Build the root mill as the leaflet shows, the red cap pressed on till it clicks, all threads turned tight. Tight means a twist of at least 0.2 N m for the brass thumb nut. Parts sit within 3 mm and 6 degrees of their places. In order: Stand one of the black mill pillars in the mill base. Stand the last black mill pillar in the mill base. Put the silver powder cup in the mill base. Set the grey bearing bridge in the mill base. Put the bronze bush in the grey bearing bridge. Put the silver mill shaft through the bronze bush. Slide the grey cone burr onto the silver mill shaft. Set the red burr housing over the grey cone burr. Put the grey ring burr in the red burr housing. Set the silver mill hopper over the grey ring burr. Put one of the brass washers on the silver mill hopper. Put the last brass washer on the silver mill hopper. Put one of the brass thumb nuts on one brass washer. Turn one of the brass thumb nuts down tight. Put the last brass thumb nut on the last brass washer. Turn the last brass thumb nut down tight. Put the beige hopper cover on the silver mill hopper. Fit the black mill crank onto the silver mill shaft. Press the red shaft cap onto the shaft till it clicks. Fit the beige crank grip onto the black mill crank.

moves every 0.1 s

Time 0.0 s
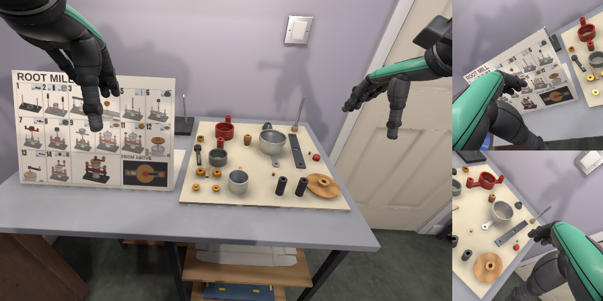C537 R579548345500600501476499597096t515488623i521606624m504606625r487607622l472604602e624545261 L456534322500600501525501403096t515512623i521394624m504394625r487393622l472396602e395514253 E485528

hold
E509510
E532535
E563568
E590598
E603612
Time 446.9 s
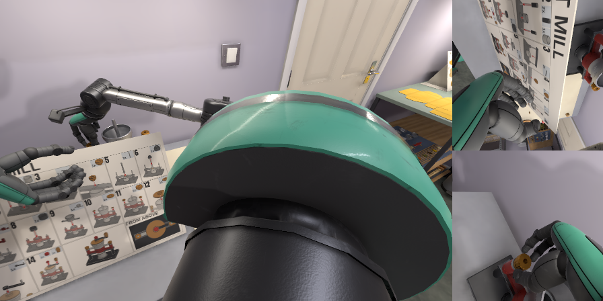C538 R396603381496600501411496545028t517524625i523569626m501564626r490542562l478541556e502559349 L425570326553517583505402517030t515476624i521431626m504431625r488430622l472428609e419549208 E427538

Rt487502500i511494500m511507500
Rt490504499i508494499m509504499
Rt497507499i502494499m505498499
Rt503512499i496492499m502493499
Rt506514498i494491499m500491499
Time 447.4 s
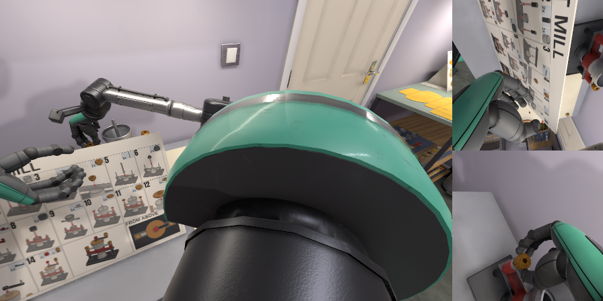C538 R396603381496600501411496545017t507530624i530560625m512565625r490542562l478541556e502559349 L425570326553517583505402517030t515476624i521431626m504431625r488430622l472428609e419549208 E427538

R500500500t508511498i495494499m499492498
Rt508510498i496495498m498493498
Rt509510498i496495498m497493498
Rt509511497i495495498m496493498
Rt509511497i494496498m495492498
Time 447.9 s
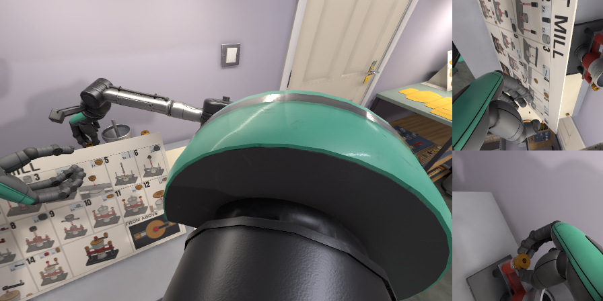C538 R396602381496600501411496545019t511529625i527562626m509563625r490542562l478541556e502559349 L425570326553517583505402517030t515476624i521431626m504431625r488430622l472428609e419549208 E427538

Rt509512497i494495498m495492498
Rt509513496i494495498m496492498
Ri495494498m497492498
Rt506514496m499492498
Rt503500499i498501499m498500500
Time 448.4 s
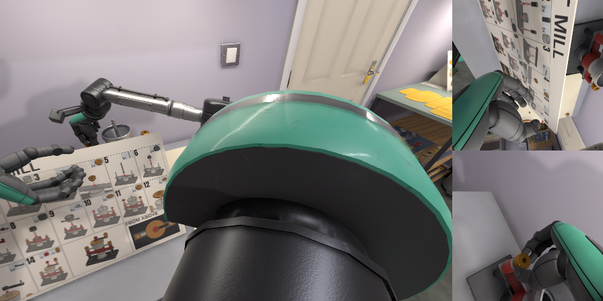C538 R396603381496600501411496545019t519528625i519565626m503558625r490542562l478541556e502559349 L425570325553517583505402517030t515476624i521431626m504431625r488430622l472428609e419549208 E427538

Rt502497500i500504500m496503501
Rt501497500i501504500
Rt497497500i504502500m499505500
Rt491498500i508499500m505507500
Rt487501500i511495500m510508500
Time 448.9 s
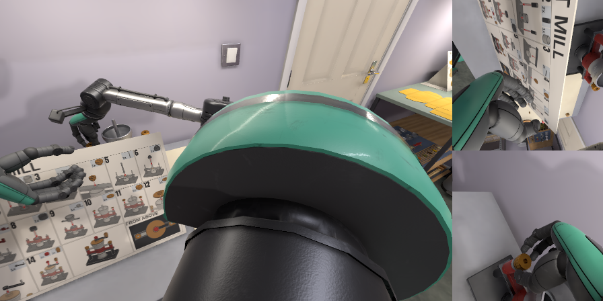C538 R396603381496600501411496545028t514524625i525568626m503566625r490542562l478541556e502559349 L425570326553517583505402517030t515476624i521431626m504431625r488430622l472428609e419549208 E427538

Rt488503500i510494500m511506500
Rt495506499i504493499m507500499
Rt502510499i498493499m503495499
Rt506514498i495491498m500491498
Rt508512498i495494499m498491498
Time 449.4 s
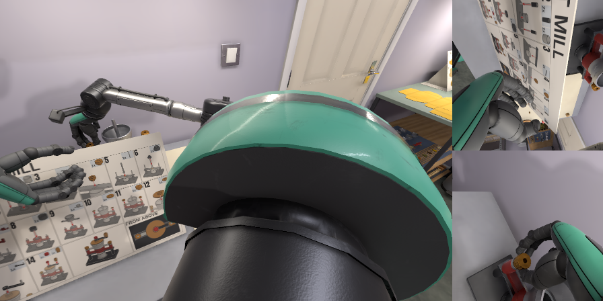C538 R396603381496600501411496545017t507530624i530560625m512565625r490542562l478541556e502559349 L425570326553517583505402517030t515476624i521431626m504431625r488430622l472428609e419549208 E427538

hold
Rt508511498i496495499
Rt508511497i495495498m497493498
Rt509512497i494496498m496492498
Rt509512496i494495498m495492498
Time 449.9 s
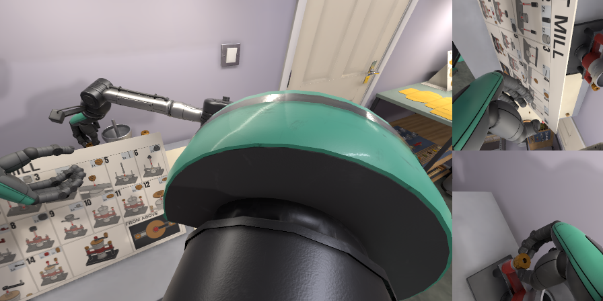C538 R396603381496600501411496545020t513528625i525563626m508562625r490542562l478541556e502559349 L425570326553517583505402517030t515476624i521431626m504431625r488430622l472428609e419549208 E427538

Rt509513496i494495498m496492498
Ri495494498m497492498
Rt506514496i496494498m498493498
Rt502501500i498501500m497500501
Rt502498500i499503500m496502501
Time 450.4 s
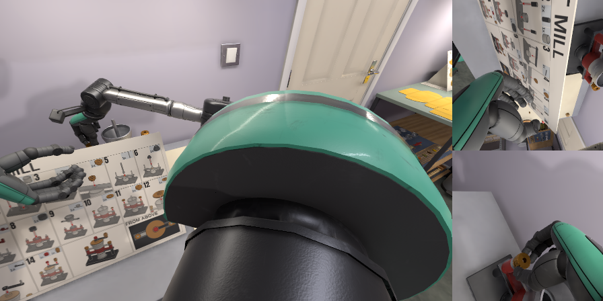C538 R396603381496600501411496545020t519527625i519566626m502558625r490542562l478541556e502559349 L425570325553517583505402517030t515476624i521431626m504431625r488430622l472428609e419549208 E427538

Rt502496500i500505500m496504501
Rt500497500i502503500m498504500
Rt494498500i507500500m503506500
Rt488500500i511496500m508507500
Rt486502500i511494500m511507500
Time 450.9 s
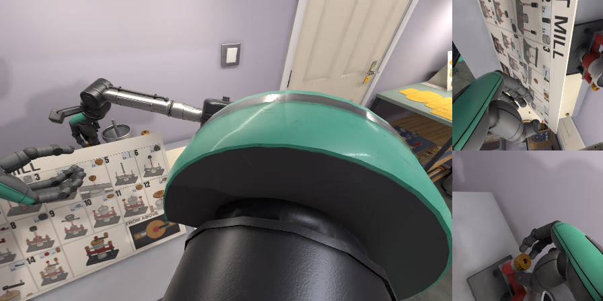C538 R396603381496600501411496545028t512524625i528567626m505567625r490542562l478541556e502559349 L425570326553517583505402517030t515476624i521431626m504431625r488430622l472428609e419549208 E427538

Rt491505499i506494499m508503499
Rt499509499i500493499m504497499
Rt505513498i496492498m501492498
Rt506514498i495492499m499491499
Rt508511499i496494499m499493499
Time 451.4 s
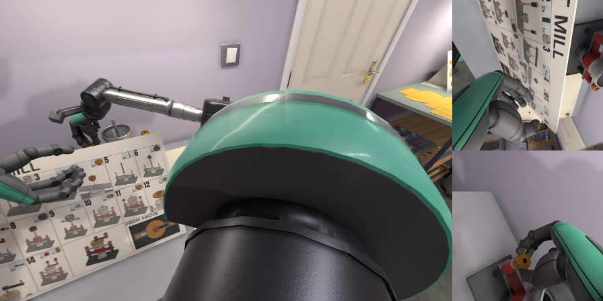C538 R396603381496600501411496545017t507531624i530560626m512564625r490542562l478541556e502559349 L425570326553517583505402517030t515476624i521431626m504431625r488430622l472428609e419549208 E427538

Rt508510498i496495498m498493498
Rt509510497i495495498m497493498
Rt509511497i494495498m496493498
Rt509511497i494495498m495492498
Rt509512496i494495498m496492498
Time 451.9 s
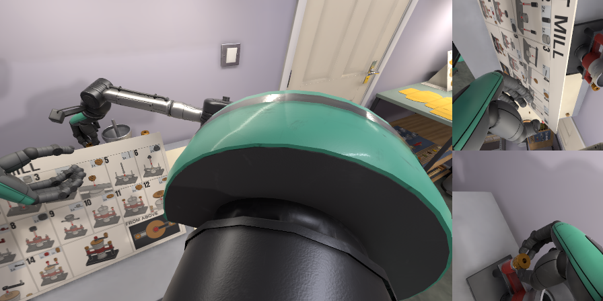C538 R396603381496600501411496545019t513528625i524563626m507561625r490542562l478541556e502559349 L425570325553517583505402517030t515476624i521431626m504431625r488430622l472428609e419549208 E427538

Rt509513496i495495498m496492498
Ri495494498m497492498
Rt506514496
Rt503500500i498502500m497501501
Rt502497500i500505500m496504501
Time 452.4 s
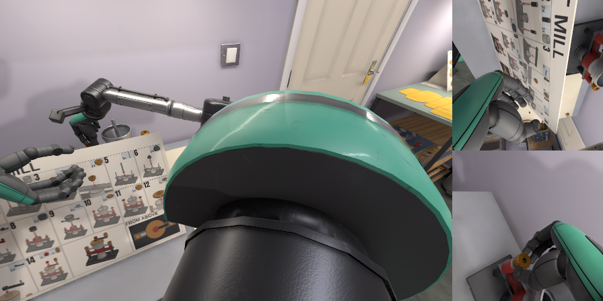C538 R396603381496600501411496545021t520527625i518567626m501558625r490542562l478541556e502559349 L425570325553517583505402517030t515476624i521431626m504431625r488430622l472428609e419549208 E427538

Rt501496500i501504500
Rt496497500i505502500m501506500
Rt490499500i510498500m507507500
Rt487502500i512494500m511507500
Rt489504500i509493500m510504500
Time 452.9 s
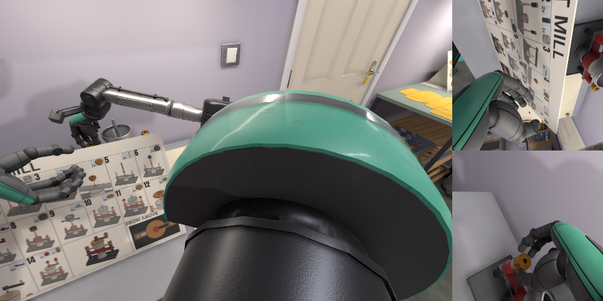C538 R396603381496600501411496545027t509525625i530566626m508568626r490542562l478541556e502559349 L425570326553517583505402517030t515476624i521431626m504431625r488430622l472428609e419549208 E427538

Rt496506499i503493499m505499499
Rt502511498i497492498m502494498
Rt506514497i494492498m500491498
Rt508511498m499492498
Ri496495499
